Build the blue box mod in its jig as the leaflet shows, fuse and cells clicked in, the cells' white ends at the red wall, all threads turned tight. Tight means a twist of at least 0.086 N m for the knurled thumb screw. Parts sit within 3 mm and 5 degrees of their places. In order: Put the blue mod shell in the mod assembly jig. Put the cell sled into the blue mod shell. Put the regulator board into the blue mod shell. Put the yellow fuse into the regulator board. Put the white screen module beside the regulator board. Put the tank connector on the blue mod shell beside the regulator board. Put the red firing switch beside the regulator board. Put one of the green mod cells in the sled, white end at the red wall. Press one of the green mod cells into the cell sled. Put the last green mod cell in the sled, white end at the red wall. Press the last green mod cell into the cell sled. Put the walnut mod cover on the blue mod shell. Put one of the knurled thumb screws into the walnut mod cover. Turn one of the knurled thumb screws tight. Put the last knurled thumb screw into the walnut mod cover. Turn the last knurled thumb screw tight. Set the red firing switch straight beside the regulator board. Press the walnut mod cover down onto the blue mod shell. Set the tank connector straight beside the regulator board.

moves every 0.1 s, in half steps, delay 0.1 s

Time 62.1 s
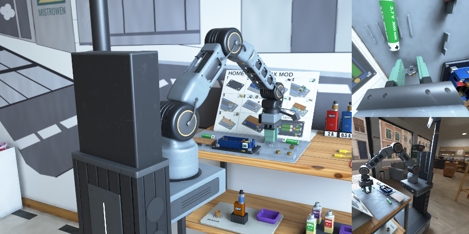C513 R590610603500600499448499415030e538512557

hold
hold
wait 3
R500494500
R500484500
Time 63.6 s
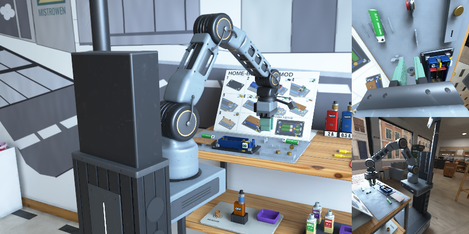C513 R581597591500600499448499415019e528500545

R460508442
R475514464
R490518485
R497518495
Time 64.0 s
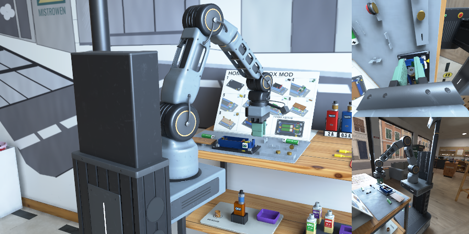C513 R572598578500600500449500414019e520494538

R500514500
R501508502
R500504500
R500502500
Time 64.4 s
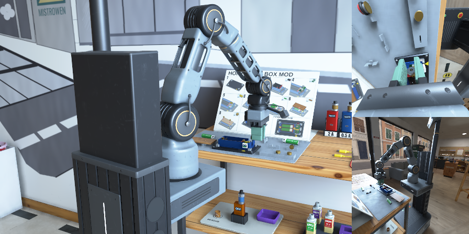C513 R571601577500600499449499414019e522495539

hold
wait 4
R500502500
R500506500
R500510500
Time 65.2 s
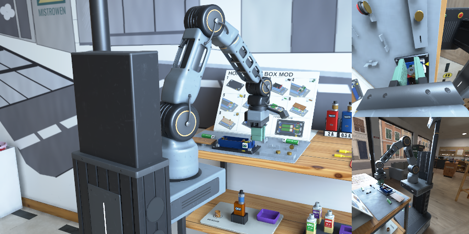C513 R571602577500600499449499414019e522495539

R500508500
R498504501
hold
R497502502
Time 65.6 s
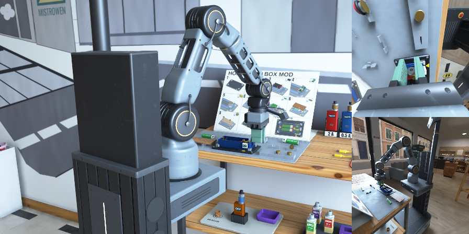C513 R571603577500600499449499414019e523496539

hold
hold
R500502500
R502502499
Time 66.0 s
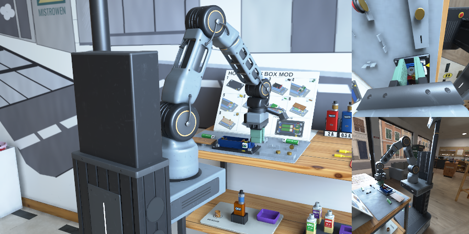C513 R571604578500600499449499414019e523496540

hold
R502504499
R502508499
R502510499
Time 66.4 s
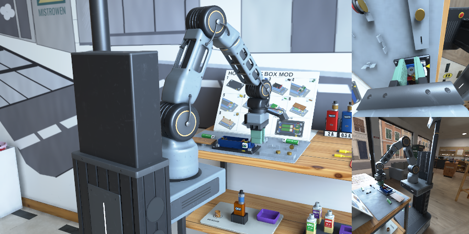C513 R571605577500600499449499414019e523496540

R500510500
R500510500
R500510500
R500510500
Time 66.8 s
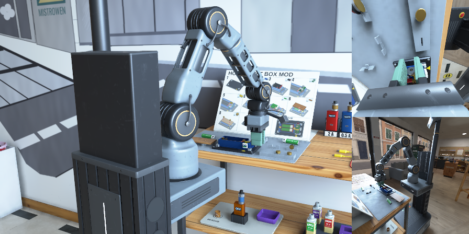C513 R571606577500600500449500414019e524496541

R500500500500500500500
hold
hold
hold
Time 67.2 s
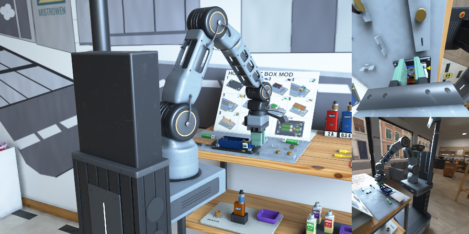C513 R571606577500600500449500414019e524496540

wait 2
R500504500
R500506500
R500512500
R500516500499500498500
R500520500
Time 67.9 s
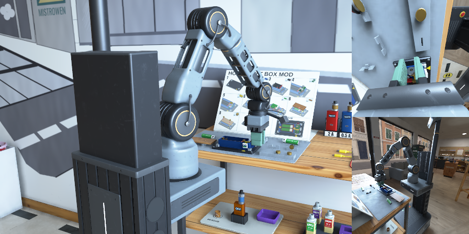C513 R571606577499600500449500414019e524497541

R500520500
hold
R500514500
hold
hold
R500516500
R500518500
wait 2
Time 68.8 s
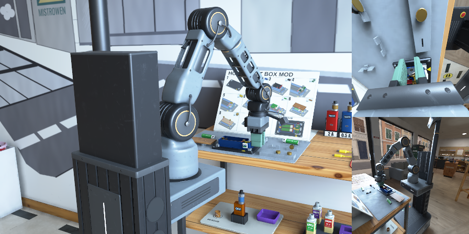C513 R571607577500600500449500414020e525497541

R500516500
R500512500496500498500
R500508500495500496500
R500504500497500495500
R500502500497500495500
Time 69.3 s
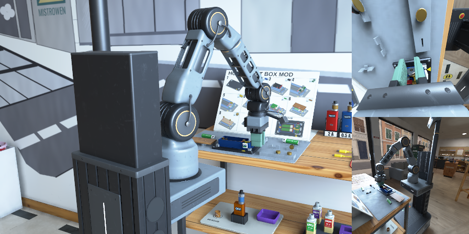C513 R571607577501600499449499414019e524497541

R500500500
R501500502499500498500
hold
R499502503
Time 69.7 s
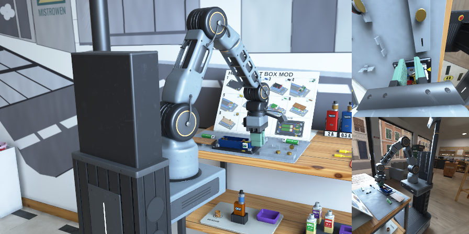C513 R571607577503600497449499414019e524497541

R498502504
R497502502
R497502499
hold
R502502499500500500510
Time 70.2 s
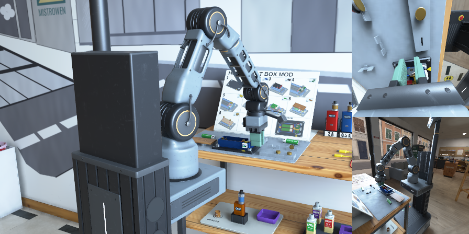C513 R571607578503600497449499414019e524497541

R502500499500500500507
hold
hold
hold
hold
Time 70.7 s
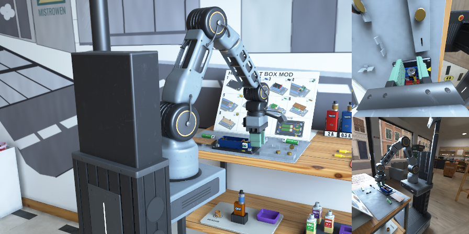C513 R571607577503600497449499414029e524497541

hold
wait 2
R500496500
R500488500
R500472500
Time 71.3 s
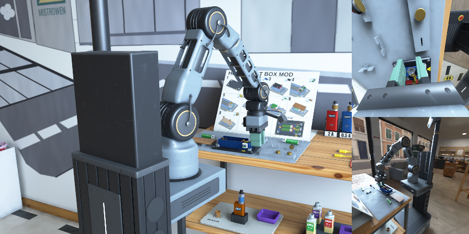C513 R571606577503600497449499414026e523496541

R500464500501500502500
R500476500502500503500
R500498500503500505500
R501508502503500505500
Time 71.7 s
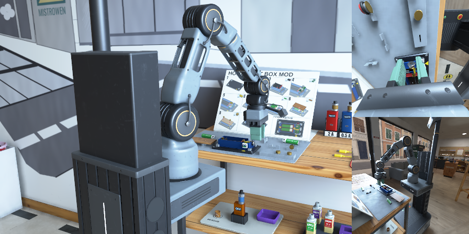C513 R571601577502600499449500414026e521495539

R500508500
hold
hold
R500502500500500500474
hold
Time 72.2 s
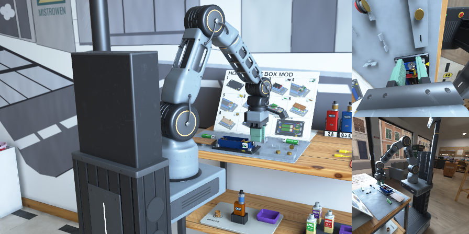C513 R571602577500600500449500414026e522495539

hold
hold
hold
hold
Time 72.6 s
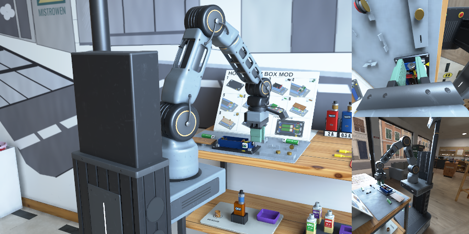C513 R571603577500600500449500414021e522495539

hold
hold
hold
hold
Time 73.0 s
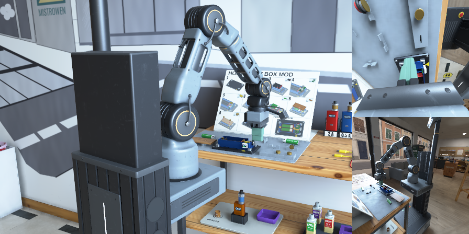C513 R571603578500600500449500414000e522495539

R500504500
R500508500
R500508500
R500508500
R500512500
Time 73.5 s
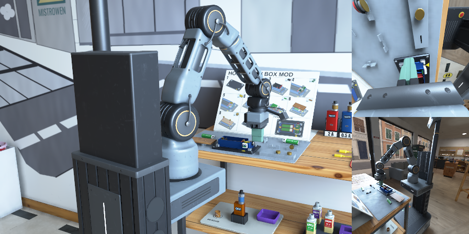C513 R571603578500600500449500414000e522496539

hold
hold
R500516500
hold
R500518500
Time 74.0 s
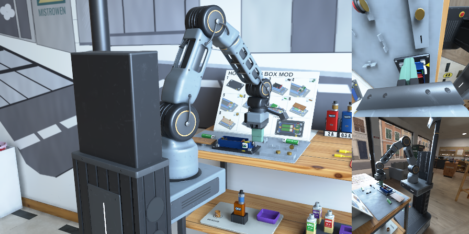C513 R571603578500600500449500414000e523496539

R499520498
R500516500
hold
hold
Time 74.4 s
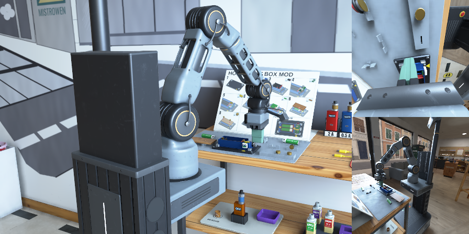C513 R571604578499600501449500414000e523496540

hold
hold
hold
hold
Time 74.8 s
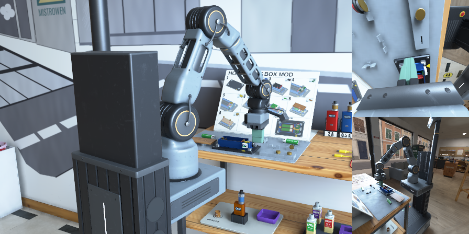C513 R571604578499600501449500414000e523496540

R499508498
R499500498
R499484498
R503468501499504498500
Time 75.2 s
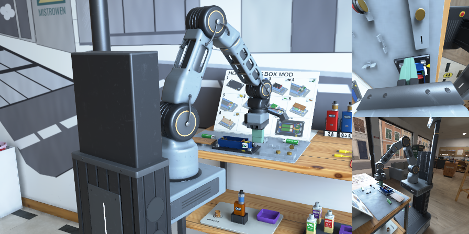C513 R571604577499600500449500414000e523496539

R513470501500518500500
R527484503500534500527
R545494505500558500500
R559498505498578501500
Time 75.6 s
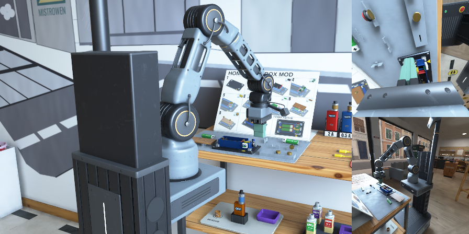C513 R574599578500600500438500422000e522495538

R567500505500588500500
R569502505500590500500
R569500505500594500500
R569500505500592500500
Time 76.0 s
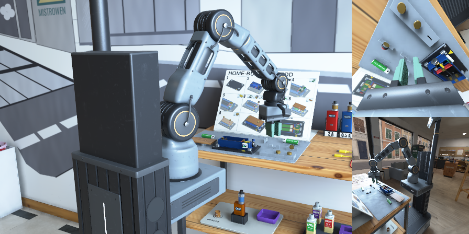C513 R587599579499600500404499473021e530499541

R565502506500588500500
R559504505499580498500
R543512502499558498500
R526520502500534500500
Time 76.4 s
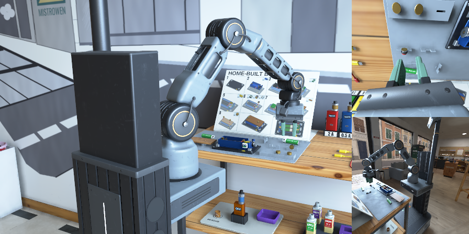C513 R602599580499600499407499536027e539506544

R511524502500516500500
R503524501
R500518500
R500512500
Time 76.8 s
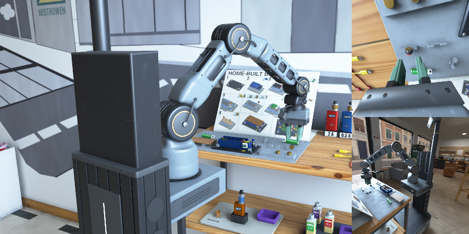C513 R605604580499600499414499551027e543509545

R500506500
hold
R500502500
hold
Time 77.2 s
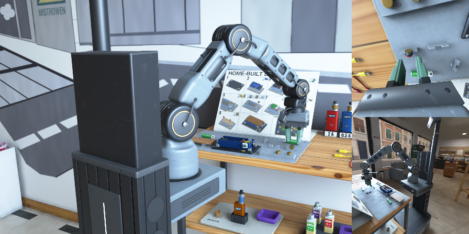C513 R605605580499600499414500551027e543510545

R500500500
hold
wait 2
R500512500
R499522498
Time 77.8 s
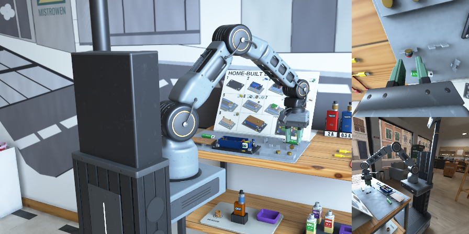C513 R605606580499600499414500551027e544510545

R499524498
R500518500502500499500
R500510500
hold
